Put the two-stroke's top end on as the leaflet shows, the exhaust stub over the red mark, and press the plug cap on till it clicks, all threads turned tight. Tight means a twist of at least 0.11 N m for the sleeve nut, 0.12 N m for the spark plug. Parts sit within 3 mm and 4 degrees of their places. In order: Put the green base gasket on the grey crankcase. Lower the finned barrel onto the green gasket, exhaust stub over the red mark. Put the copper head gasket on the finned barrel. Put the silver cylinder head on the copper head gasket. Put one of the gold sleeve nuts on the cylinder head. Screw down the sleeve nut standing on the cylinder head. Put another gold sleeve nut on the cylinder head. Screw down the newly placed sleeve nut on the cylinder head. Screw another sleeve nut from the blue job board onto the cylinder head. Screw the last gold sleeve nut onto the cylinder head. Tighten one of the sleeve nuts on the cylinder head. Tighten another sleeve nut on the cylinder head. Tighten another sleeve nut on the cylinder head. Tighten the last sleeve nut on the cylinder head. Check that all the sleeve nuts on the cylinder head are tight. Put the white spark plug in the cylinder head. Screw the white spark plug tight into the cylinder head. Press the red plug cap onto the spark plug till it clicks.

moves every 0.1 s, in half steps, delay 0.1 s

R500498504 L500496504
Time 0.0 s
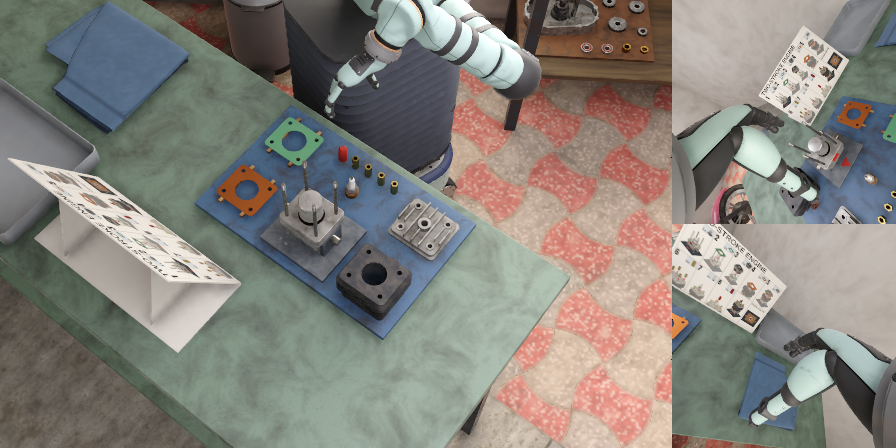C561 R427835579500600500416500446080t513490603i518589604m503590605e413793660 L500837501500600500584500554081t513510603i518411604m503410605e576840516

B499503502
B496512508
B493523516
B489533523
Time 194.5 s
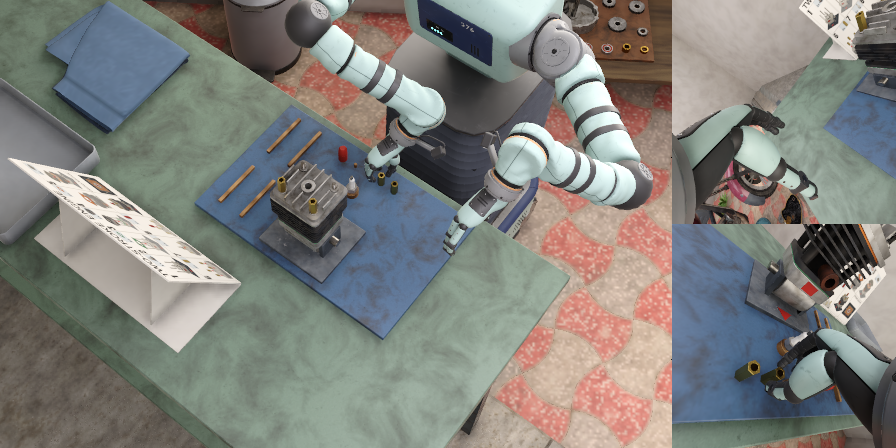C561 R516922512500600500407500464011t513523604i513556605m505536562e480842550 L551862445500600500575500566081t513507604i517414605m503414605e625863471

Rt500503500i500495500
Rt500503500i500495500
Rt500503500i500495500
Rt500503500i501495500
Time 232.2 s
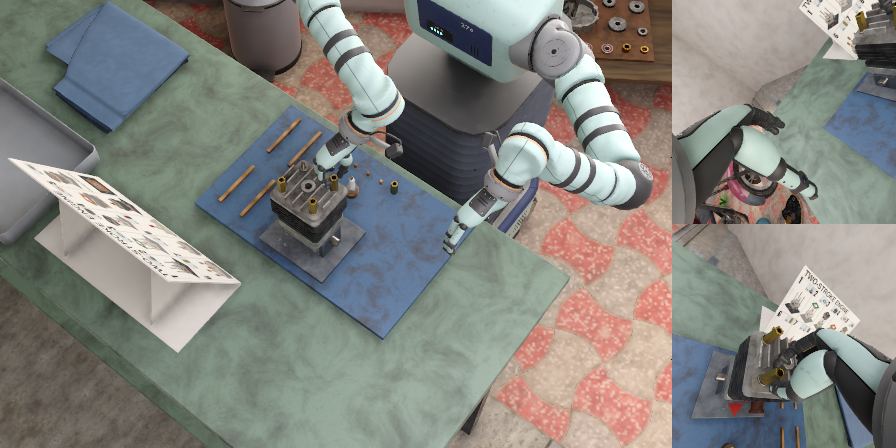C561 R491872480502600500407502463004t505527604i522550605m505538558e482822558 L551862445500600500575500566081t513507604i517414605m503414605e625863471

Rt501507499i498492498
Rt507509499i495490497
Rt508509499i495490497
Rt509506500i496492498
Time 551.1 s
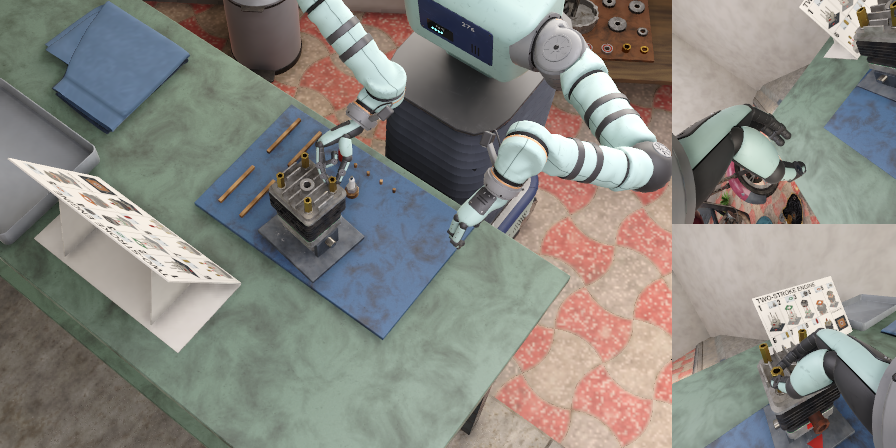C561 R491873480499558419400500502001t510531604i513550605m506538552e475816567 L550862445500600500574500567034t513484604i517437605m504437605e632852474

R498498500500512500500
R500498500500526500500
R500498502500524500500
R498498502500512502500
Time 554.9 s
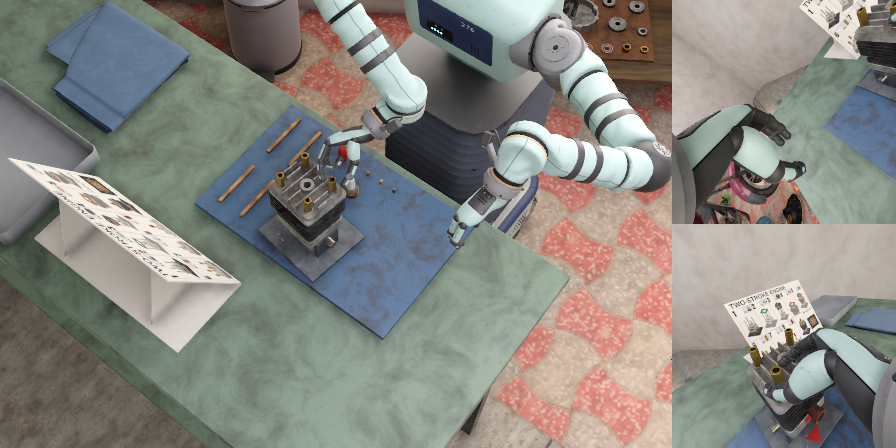C561 R491873480477559423404500528017t513519605i513560605m506537562e486816561 L550862445500600500574500567034t513484604i517437605m504437605e632852474

R496464502
R498448506
R504440512504500500500
R520448534512494500500
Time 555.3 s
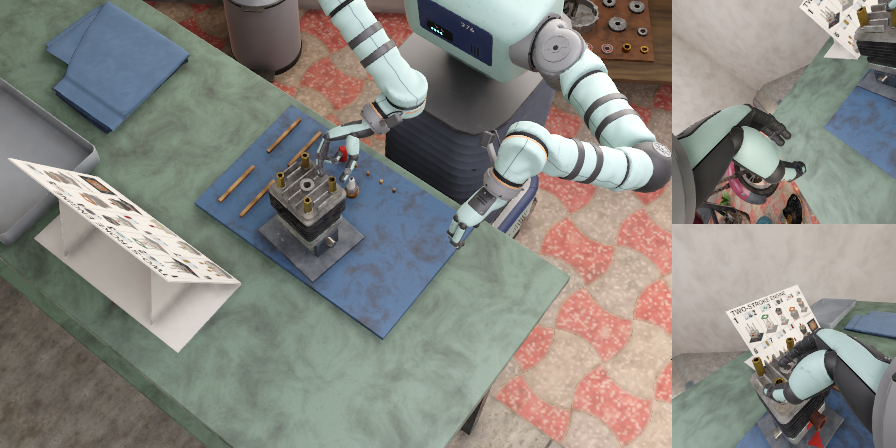C561 R491865480476559423404499529017t513519605i513560605m506537562e487811564 L550862445500600500574500567034t513484604i517437605m504437605e632852474

R534462560522488500500
R542480574528486500500
R546494580530486498500
R542508574532484498500
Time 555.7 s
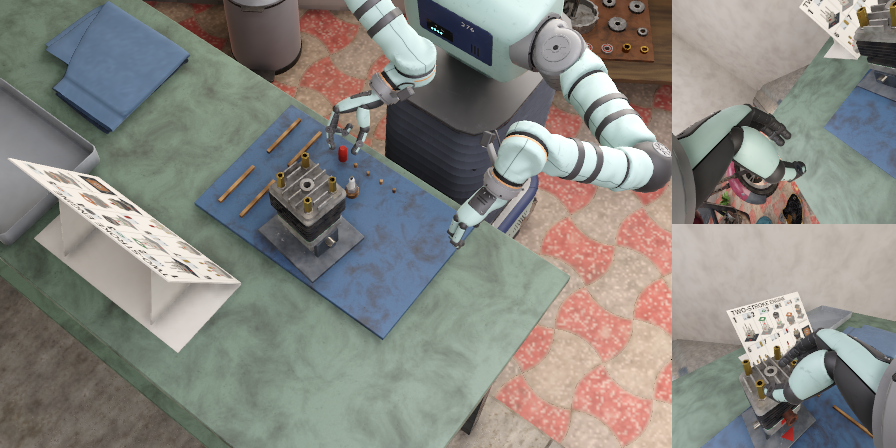C561 R498859491481569430402496521017t513519605i513560605m506537562e487804571 L550862445500600500574500567034t513484604i517437605m504437605e632852474

R536520564534484498500
R524536548534484500500
R512550534534484500500
R500566520534484498500
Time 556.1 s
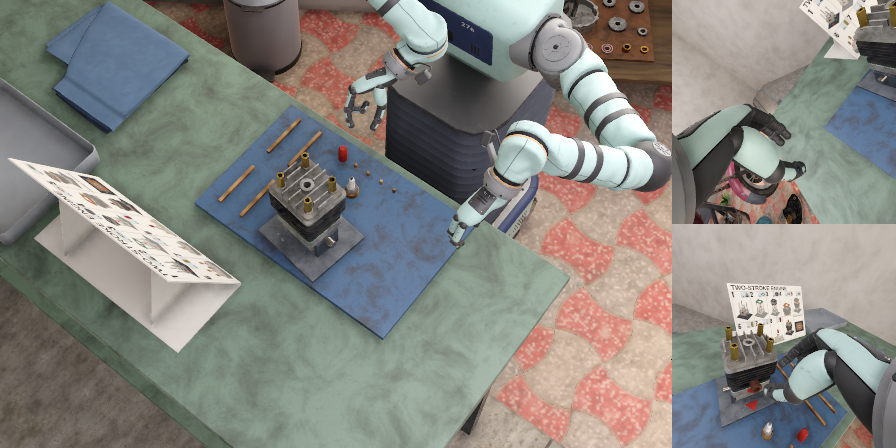C561 R506864505489584447401492508017t513519605i513560605m506537562e487801576 L550862446500600500574500567034t513484604i517437605m504437605e632852474

R492578508532484498500
R486586498532484498500
R482590494532484498500
R482590494530484498500
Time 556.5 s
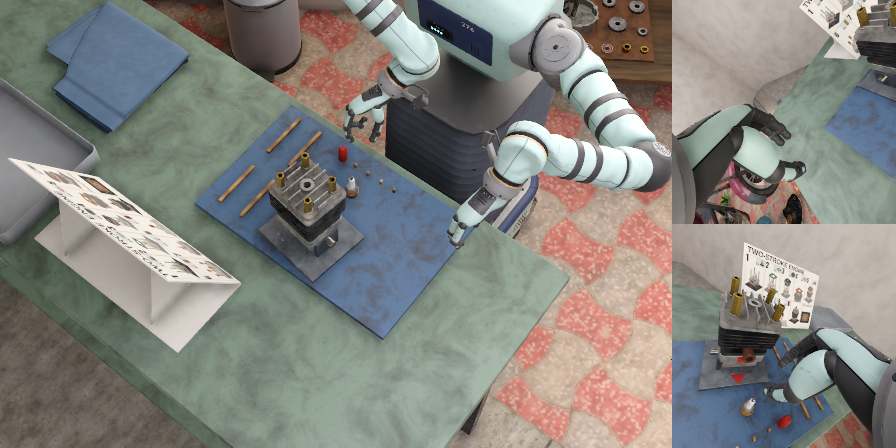C561 R504882508495595469400493493017t513519605i513560605m506537562e484808569 L550862445500600500574500567034t513484604i517437605m504437605e632852474

R482586494528484500500e484558460
R484576494526486500500
R488560494520490498500
R492540498514492498500
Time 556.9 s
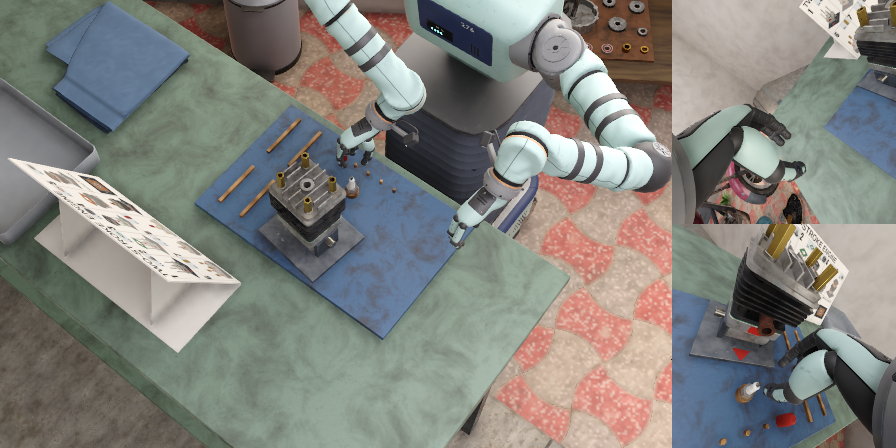C561 R501901506498600491402496480017t513519605i513560605m506537562e481819561 L550862445500600500574500567034t513484604i517437605m504437605e632853474

R494524502508494500500
R498510502
R498500502500500500500
hold
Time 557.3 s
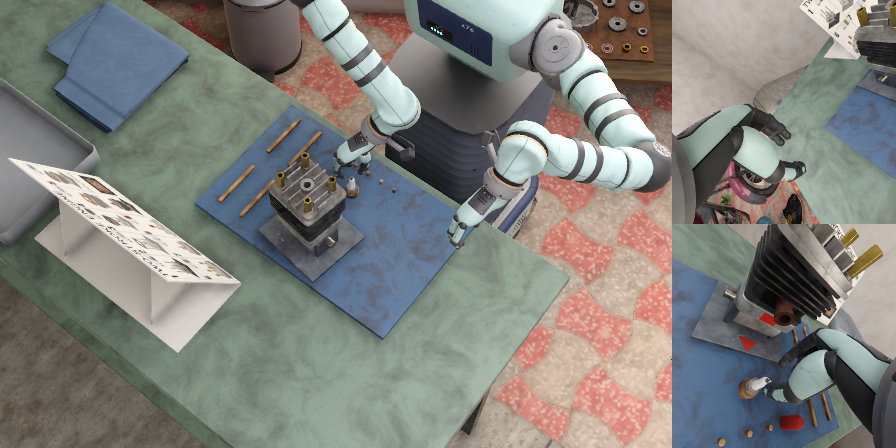C561 R500908506499600499403499476017t513519605i513560605m506537562e481824558 L550862445500600500574500567034t513484604i517437605m504437605e632852474

hold
R502508504
R502518506502500498500
R500526504
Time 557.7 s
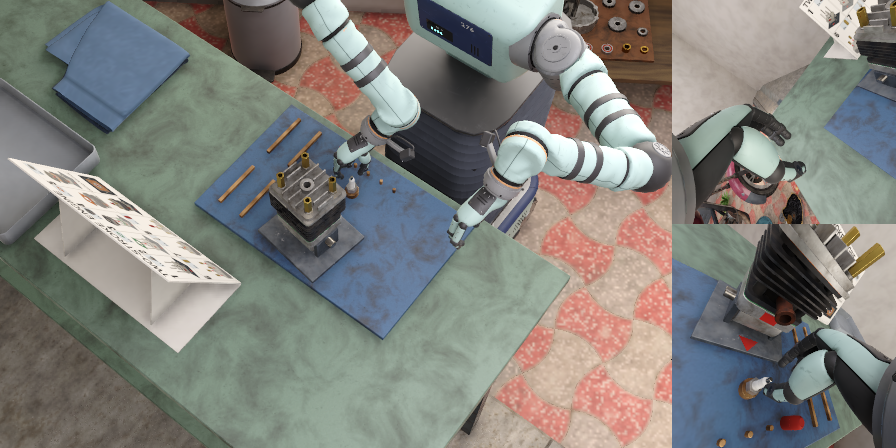C561 R500910506499600499403499476017t513519605i513560605m506537562e481825557 L550862445500600500574500567034t513484604i517437605m504437605e632852474

R500532504
R502526504
R502516504
R500506504
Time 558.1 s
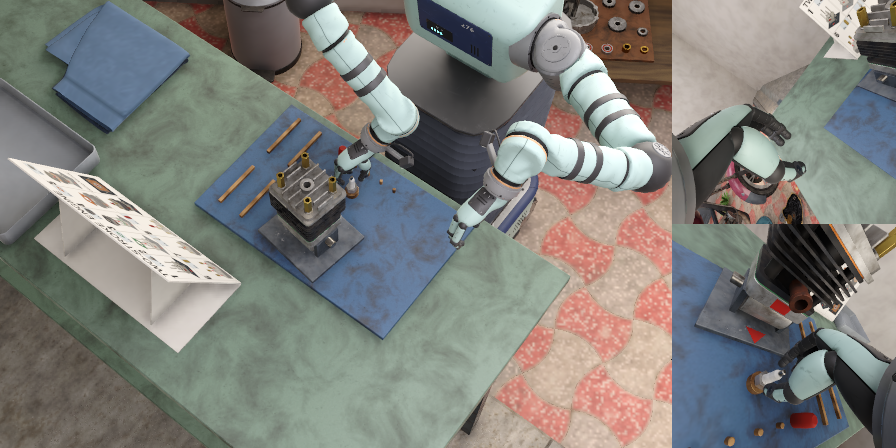C561 R500916506500600500403500476017t513519605i513560605m506537562e481828555 L550862445500600500574500567034t513484604i517437605m504437605e632852474

hold
hold
Rt500504500i500498500
Rt500506500i500495500
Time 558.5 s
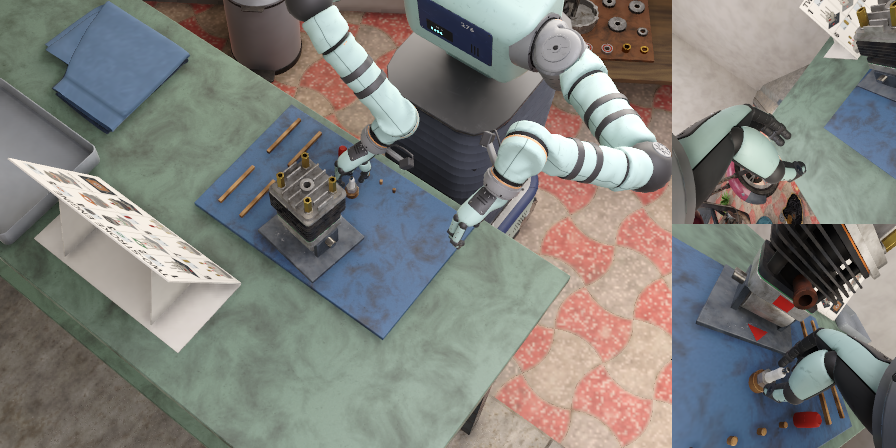C561 R500917506500600500403500476016t513520605i513559605m506537562e481829555 L550862445500600500574500567034t513484604i517437605m504437605e632852474

Rt500506500
Rt500505500i500495500
Rt500505500i500495500
Rt500505500i500495500
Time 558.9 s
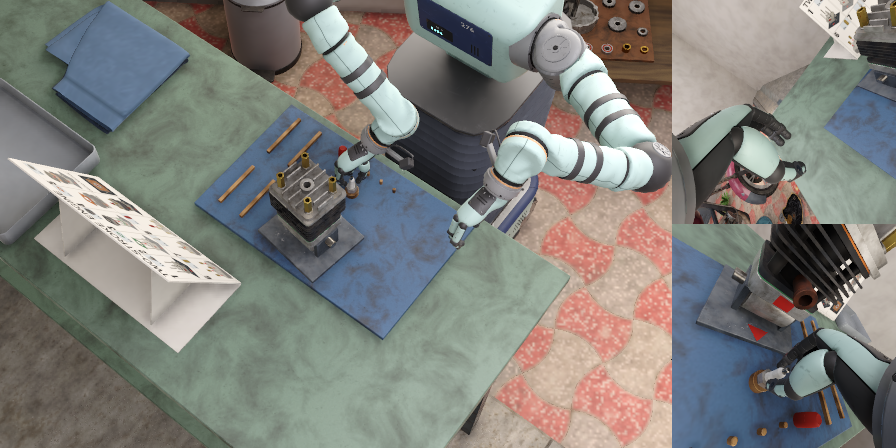C561 R500917506500600500403500476007t513526605i513554605m506537562e481829555 L550862445500600500574500567034t513484604i517437605m504437605e632852474

Rt500505500i501495500
Rt500506500i501495500
Rt500503499i500498499
Rt501507498i501494498m500500499
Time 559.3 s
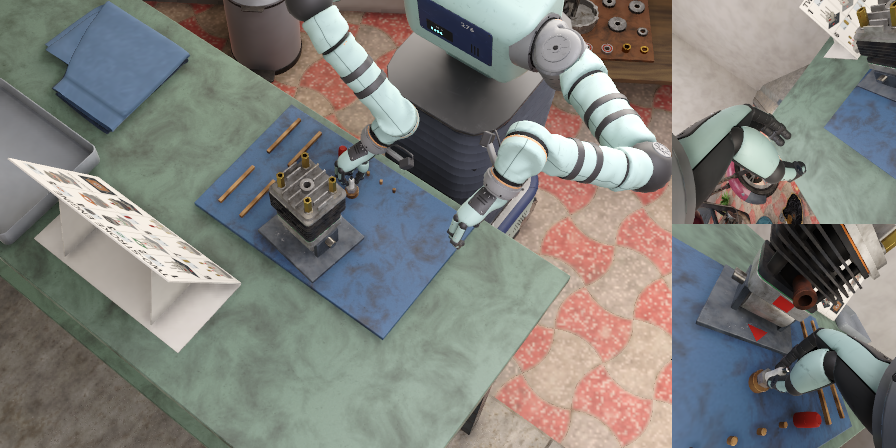C561 R500917506500600500403500476002t513529605i513551606m506537562e481829555 L550862445500600500574500567034t513484604i517437605m504437605e632852474

Rt501510496i501490496m500500497
Rt501511496i502489496
Rt501512496i502488496m500500497
Rm500500497
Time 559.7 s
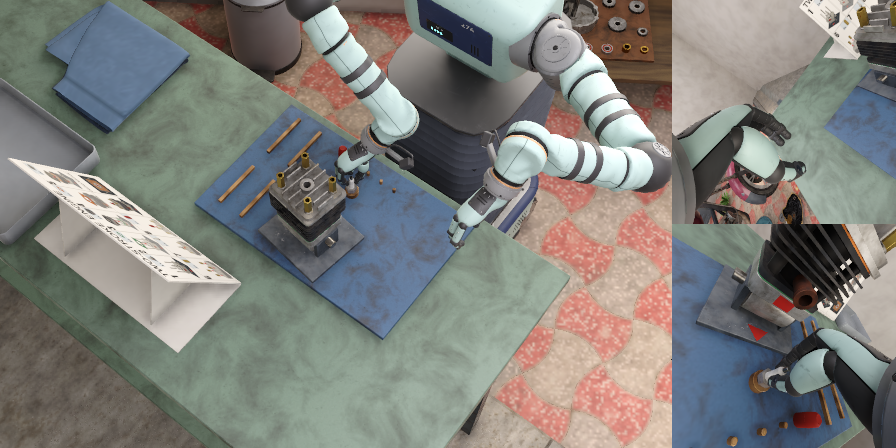C561 R500917506500600500403500476001t513530605i513550605m506537559e481829555 L550862445500600500574500567034t513484604i517437605m504437605e632852474

hold
Rm500500497
hold
R500494502
R500480502m500500498
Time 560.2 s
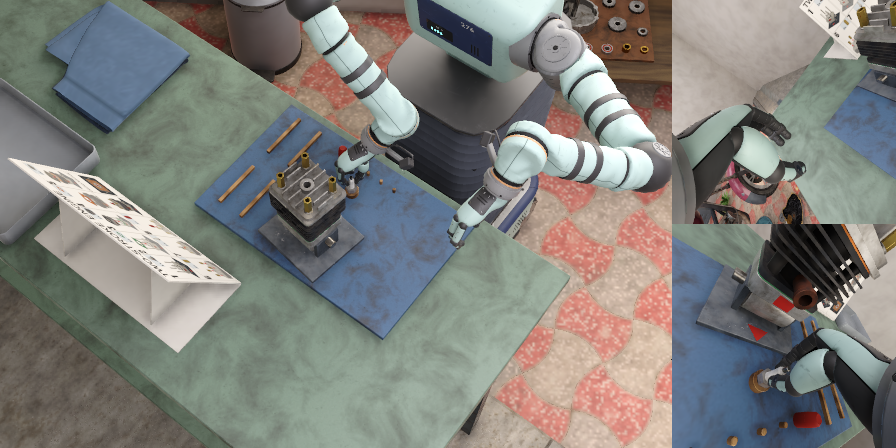C561 R500917506500600500403500476001t513530605i513550605m506537555e481829555 L550862445500600500574500567034t513484604i517437605m504437605e632852474

R500464502
R500442504
R500422504
R500406502
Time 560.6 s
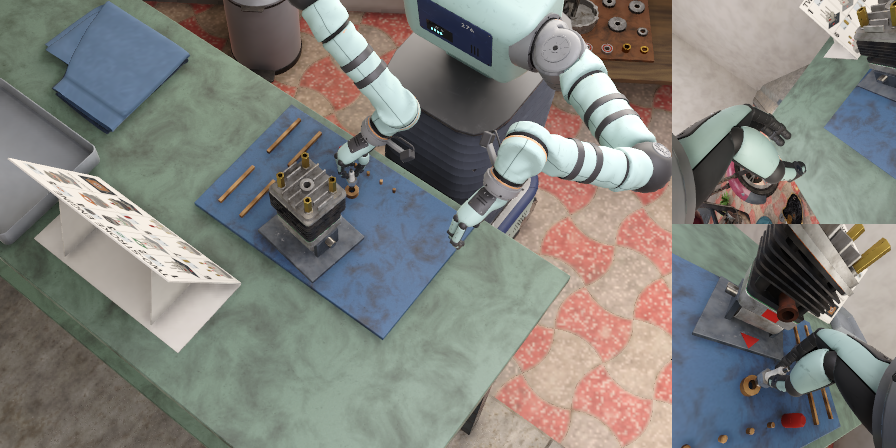C561 R500905506500600500403500476001t513530605i513550605m506537554e481821559 L550862445500600500574500567034t513484604i517437605m504437605e632852474

R502398502
R502394502
R502392500
R502394500
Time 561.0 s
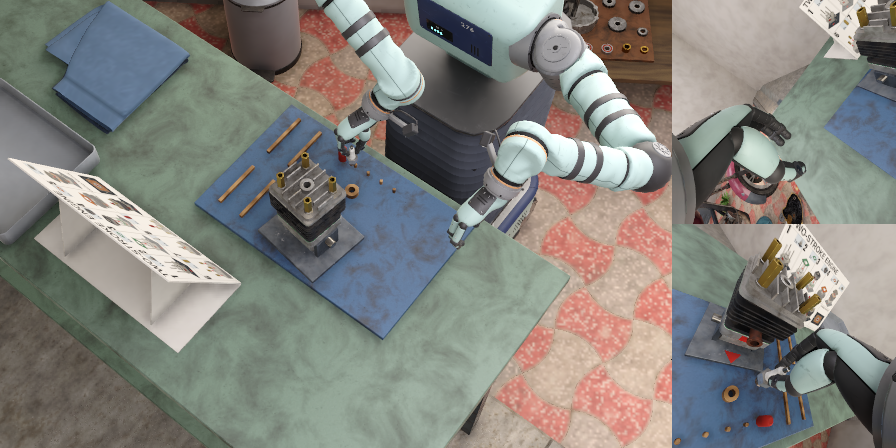C561 R500885506500600500403500476001t513530605i513550605m506537554e483812566 L550862445500600500574500567034t513484604i517437605m504437605e632852474

R498396500
R488400488
R474408474
R456434454500500500500
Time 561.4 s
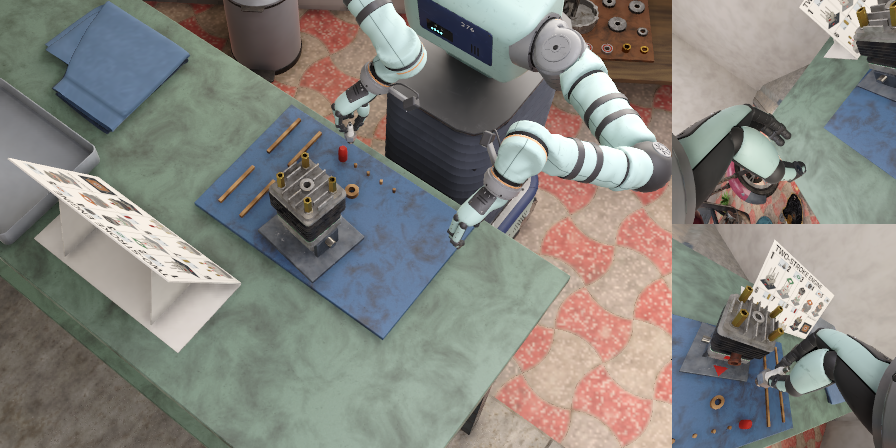C561 R499863503500600500403500476001t513530605i513550605m506537554e486803574 L551862446500600500574500567034t513484604i517437605m504437605e632852474

R442462436
R432486428
R432502430
R444514442
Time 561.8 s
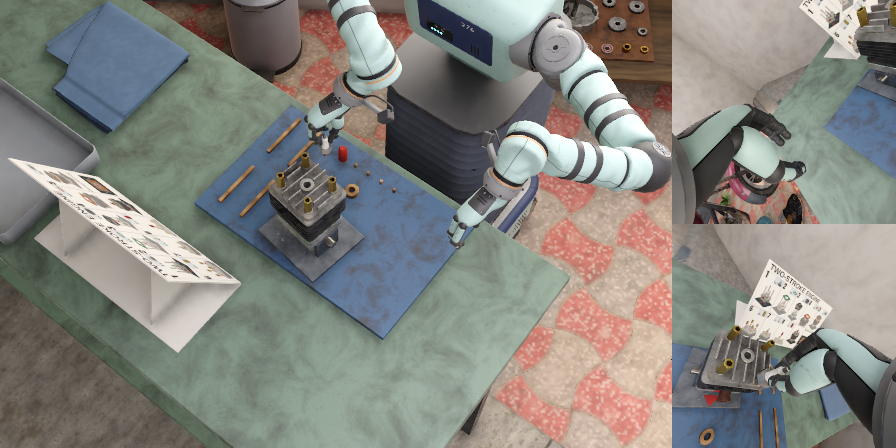C561 R486856489501600501403501476001t513530605i513550605m506537554e489805569 L550862445500600500574500567034t513484604i517437605m504437605e632853474

R458522458
R476526480
R492524496t502512496m500501499
R500514502
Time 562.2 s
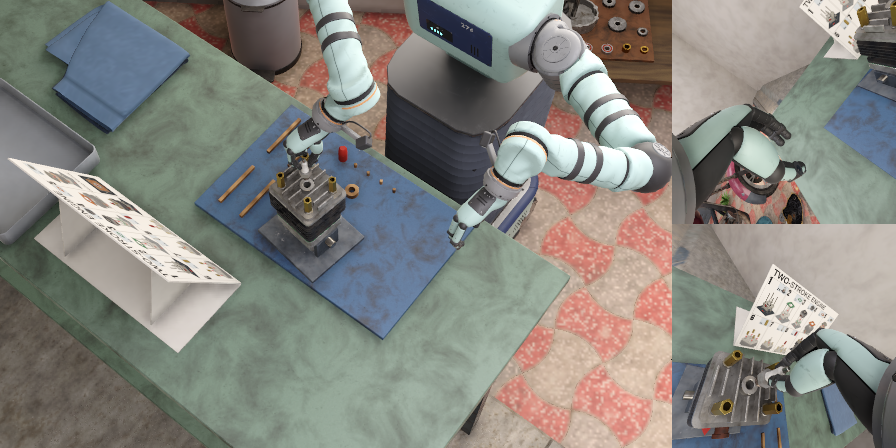C561 R478861480500600500403500476001t513530605i513550605m506537554e489813561 L550862445500600500574500567034t513484604i517437605m504437605e632852474

hold
R500498504
hold
R500498504
R500502504
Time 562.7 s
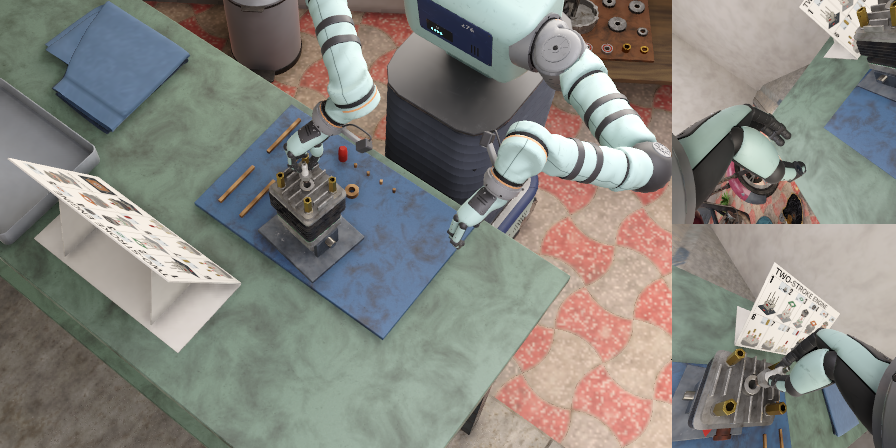C561 R478862480500600500403500476001t513530605i513550605m506538553e488814561 L550862445500600500574500567034t513484604i517437605m504437605e632852474

R502506504
R502508504
R502508504500500502500
R500508504
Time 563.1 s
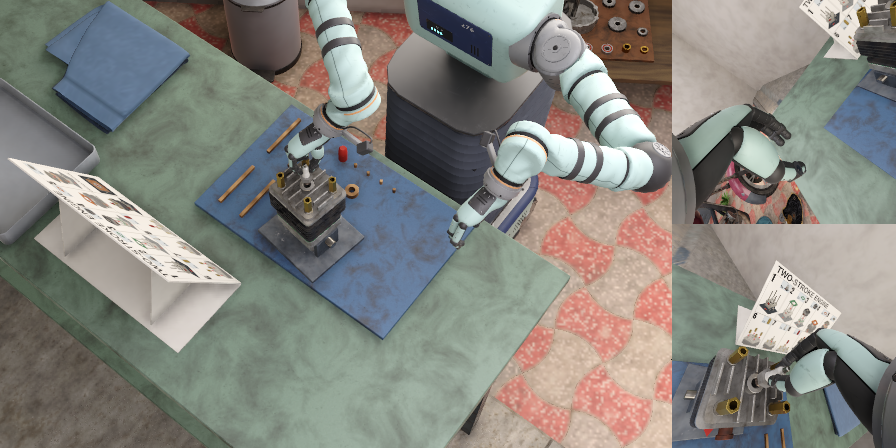C561 R478865480499600500403499476001t513530605i513550605m506538553e488814561 L550862445500600500574500567034t513484604i517437605m504437605e632852474

R500508504
R500506504
R500506504
R500506504
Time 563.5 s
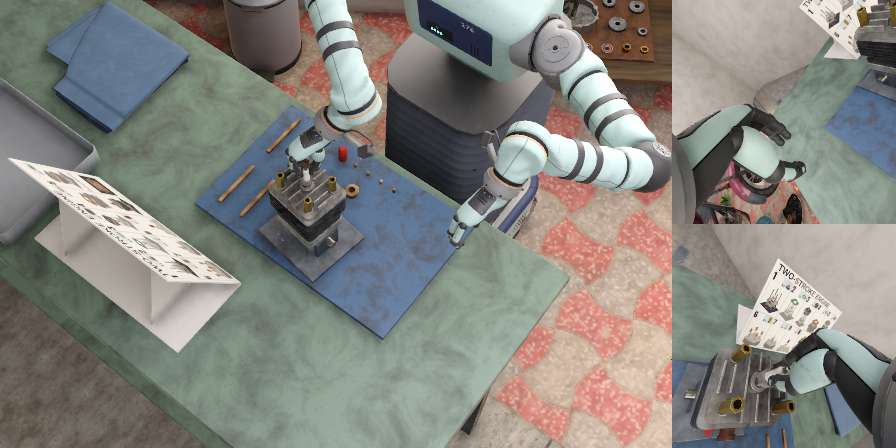C561 R478867480499600500403499476001t513530605i513550605m506538553e488815561 L550862445500600500574500567034t513484604i517437605m504437605e632852474

R500504504
R500502504
hold
R500498504
hold
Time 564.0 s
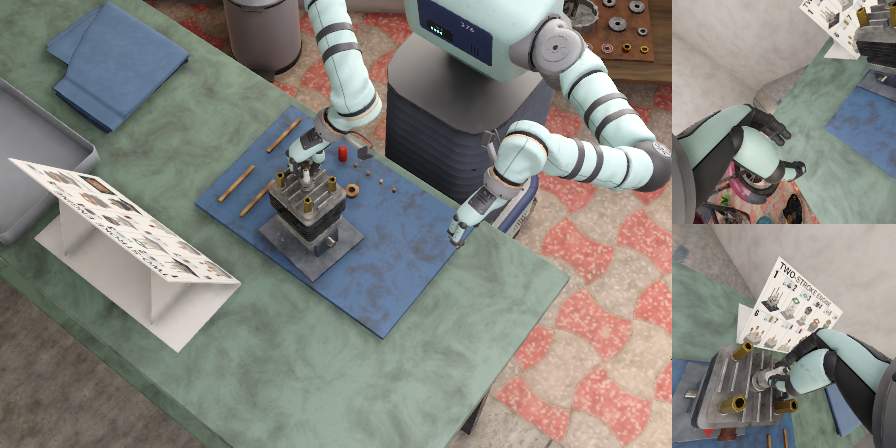C561 R478868481499600500403499476001t513530605i513550605m506538553e487815560 L550862445500600500574500567034t513484604i517437605m504437605e632852474

hold
Lt500504501i501495501m500497501
Lt500513502i501486502m500490502
Rt503511496 Lt500521501i502478500m501481501
Lt500521498i502480497m502478499
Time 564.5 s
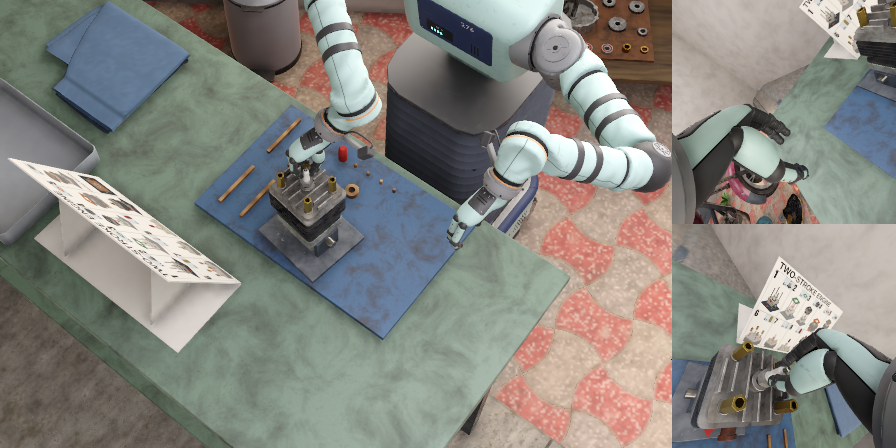C561 R478868481499600500403499476001t513530605i513550605m506538553e487815561 L550862445500600500574500567058t513496606i519423607m504428607e632852474

Lt500515497m502483498
Lt500508498
hold
hold
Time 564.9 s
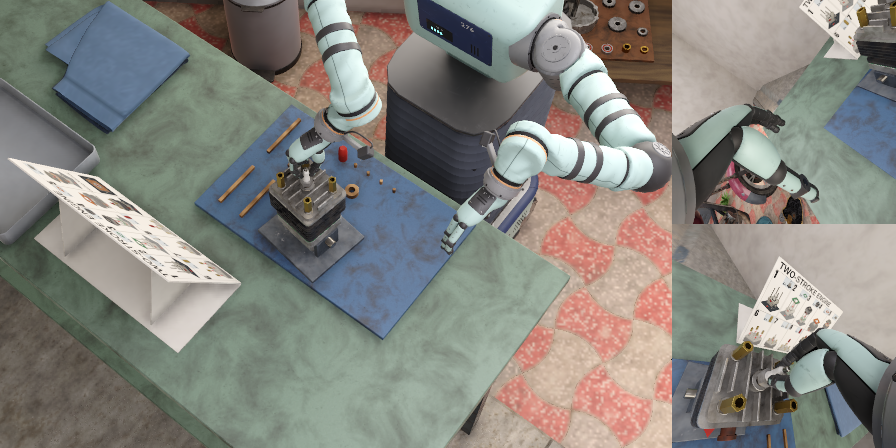C561 R478868481499600500403499476001t514530604i513550605m506538553e487815561 L550862445500600500574500567081t513511603i520411604m506411605e632852474

hold
Rt501506498i501494498 Lt500490501i500510501m500506500
Rt499500500i500499500 Lt500488501i500516501m500512500
Rt500499500i500501500 Lt500488501i500515501m500513500
Rt501498500i500502500 Lt500488500i500513500m500512500
Rt501498500i500502500 Lt500488500i500512500m500512500
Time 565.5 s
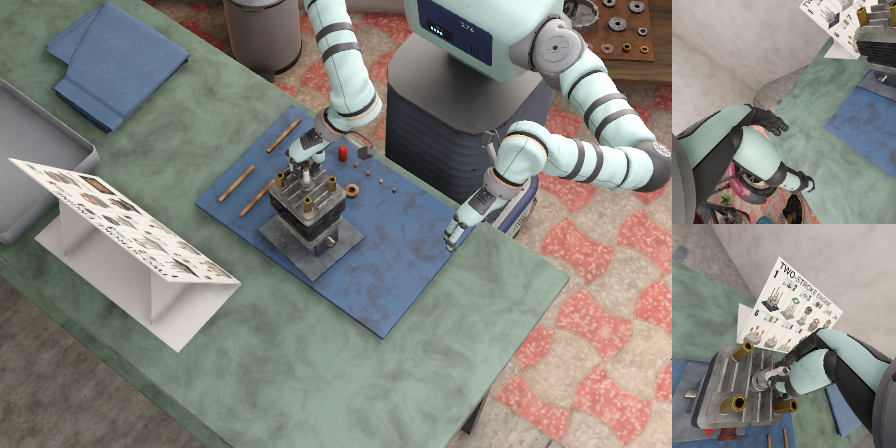C561 R479868481499600500403499476003t513529605i513551606m506538553e487815560 L550862445500600500574500567061t513499605i520427605m506423605e632852474

Rt501497500i500503500 Lt500488500i500505500m500512500
Rt500491500i500508500m500498503 Lt500495500i500505500m500505500
Rt499490500i499508500m500500505 Lt500497500m500505500
Rm500500505 Lt500497500
